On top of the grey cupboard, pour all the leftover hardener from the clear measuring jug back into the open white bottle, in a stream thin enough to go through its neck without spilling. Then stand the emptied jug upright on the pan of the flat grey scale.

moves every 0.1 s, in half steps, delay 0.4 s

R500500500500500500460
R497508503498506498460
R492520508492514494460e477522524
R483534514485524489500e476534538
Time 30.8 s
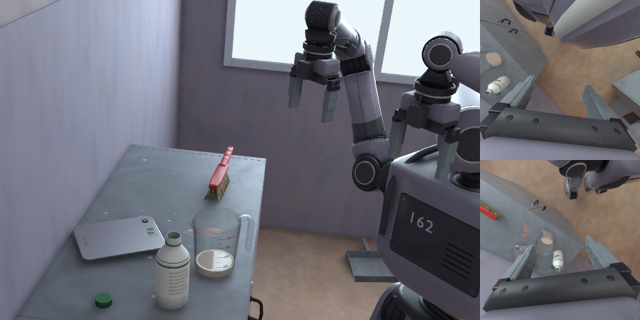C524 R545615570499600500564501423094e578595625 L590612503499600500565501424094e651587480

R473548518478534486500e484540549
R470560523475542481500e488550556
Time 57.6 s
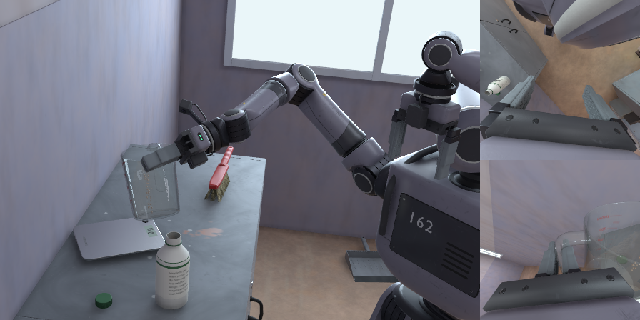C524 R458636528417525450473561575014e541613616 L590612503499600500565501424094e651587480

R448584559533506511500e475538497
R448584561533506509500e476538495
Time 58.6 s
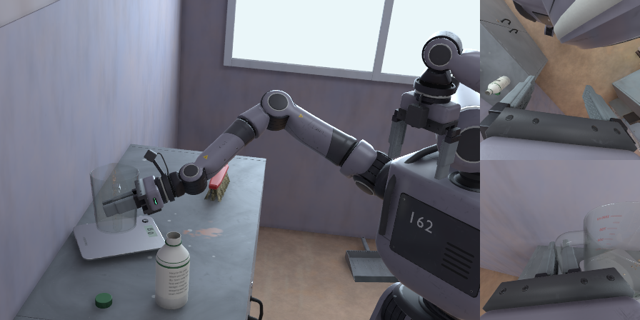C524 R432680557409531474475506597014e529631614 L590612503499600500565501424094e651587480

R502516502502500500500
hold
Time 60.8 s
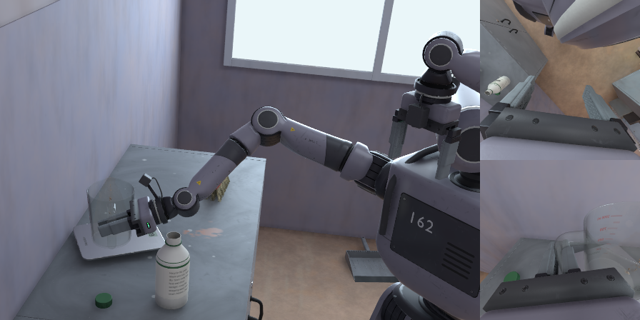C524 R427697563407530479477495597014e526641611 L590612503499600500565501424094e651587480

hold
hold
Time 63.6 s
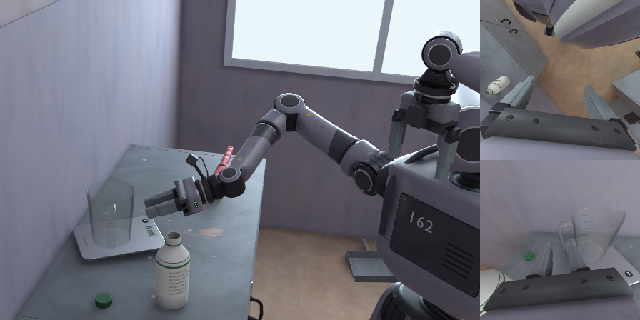C524 R455683569407531479476496597032e542637637 L590612503500600501565501424094e651587480

hold
hold
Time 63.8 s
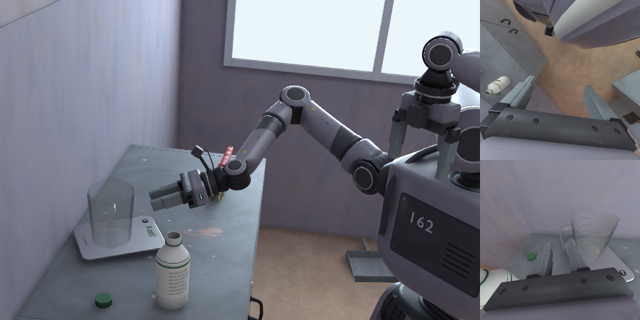C524 R457679569407531479476496597032e544632637 L590612503500600501565501424094e651587480

hold
hold
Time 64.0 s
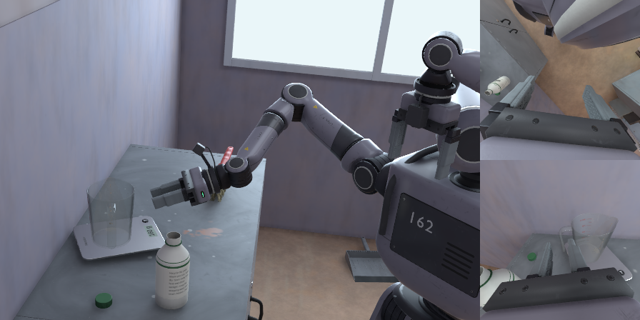C524 R458678570407531479477496597032e545631637 L590612503500600500565501424094e651587480

hold
hold
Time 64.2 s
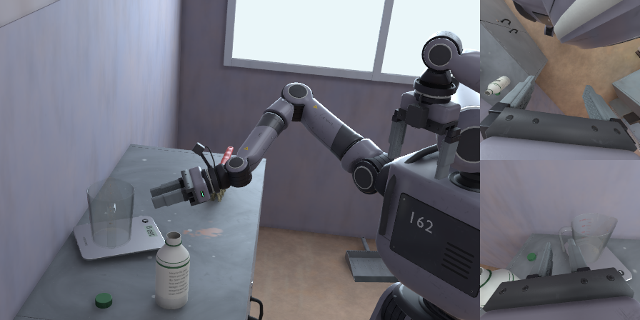C524 R458678570407531479477496597032e545631637 L590612503500600500565501424094e651587480

hold
hold
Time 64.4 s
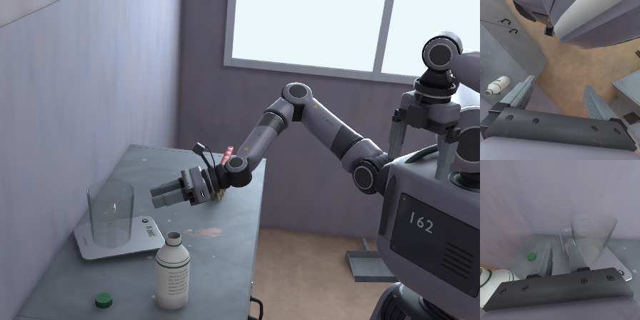C524 R458677570407531479477496597032e545631637 L590612503499600500565501424094e651587480

hold
hold
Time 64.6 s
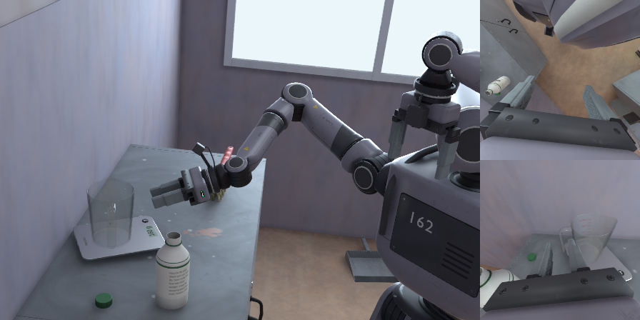C524 R458677570407531479477496597032e545631637 L590612503499600500565501424094e651587480

hold
hold
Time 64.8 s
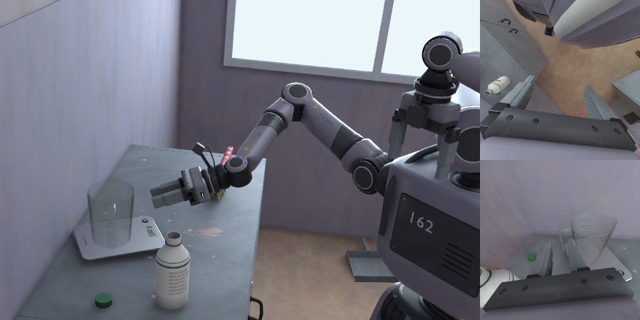C524 R458677570407531479477496597032e545631637 L590612503499600500565501424094e651587480

hold
hold
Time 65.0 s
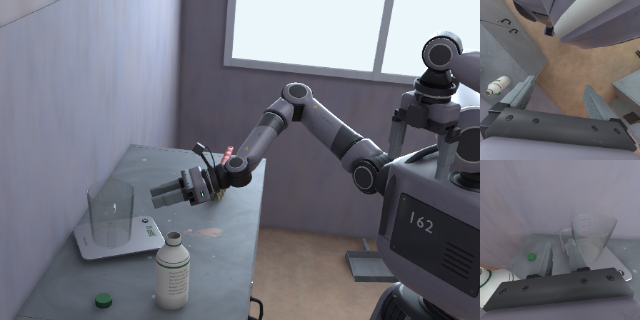C524 R458677570407531479477496597032e545631637 L590612503499600500565501424094e651587480

hold
hold
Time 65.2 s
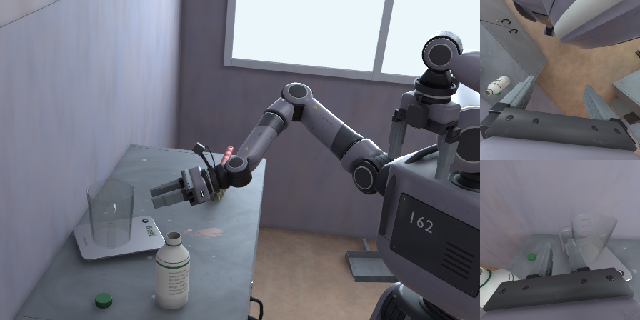C524 R458677570407531479477496597032e545631637 L590612503499600500565501424094e651587480

hold
hold
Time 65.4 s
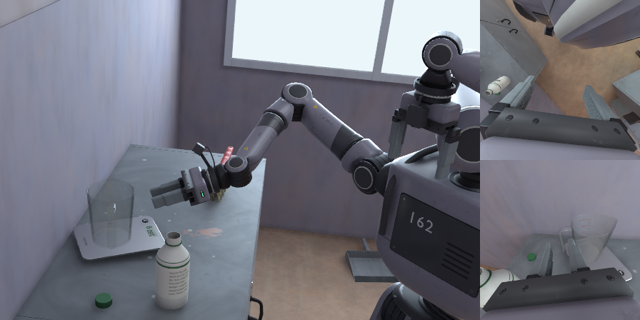C524 R458677570407531479477496597032e545631637 L590612503499600500565501424094e651587480

done
